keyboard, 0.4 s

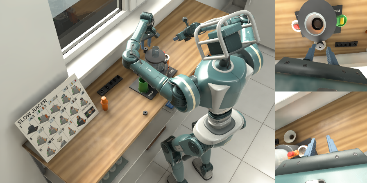R 262 1278 1490, -39 77 51, 79 -1 62, 36. L 49 1222 1349, 0 100 0, -84 0 -55, 36. Base. Camera 2271, 0 78 63, 100 0 0

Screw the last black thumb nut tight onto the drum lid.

L> a1 f1 s75 q33 z4
